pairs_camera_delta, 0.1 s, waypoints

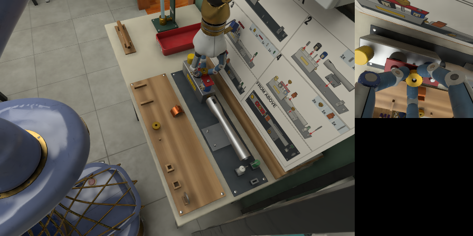R 85 -148 655, -2 50 87, 17 86 -49, 18, tips 0 -16 146, 15 6 146, -18 7 146. Base. Camera 593, 2 -50 -87

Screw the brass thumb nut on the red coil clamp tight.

position x=+0 y=+0 z=-1 rotation rx=+0.0 ry=+0.5 rz=+0.8 grip=-17 thumb thumb_x=+1 thumb_y=+20 thumb_z=-12 index index_x=-29 index_y=-3 index_z=-16 middle middle_x=+26 middle_y=-21 middle_z=-20 | base forward=+0 left=+0 turn_left=+0.0
